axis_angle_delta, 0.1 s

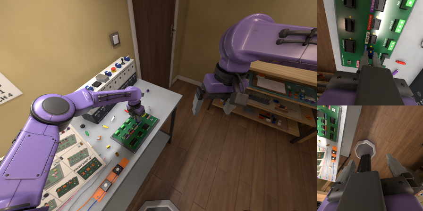R 382 -186 1241, 0 0 -100, 0 -100 0, 94. L 602 107 913, 0 0 -100, 56 83 0, 15. Base. Camera 129 -4 1544, 68 -3 -74, -5 -100 0

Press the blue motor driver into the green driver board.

right position: 0.0 0.0 0.0
left position: 0.0 0.0 -0.5; rotation: 0.05 -0.34 -0.94 0.1; gripper: 0.0
base: 0.0 0.0 0.0
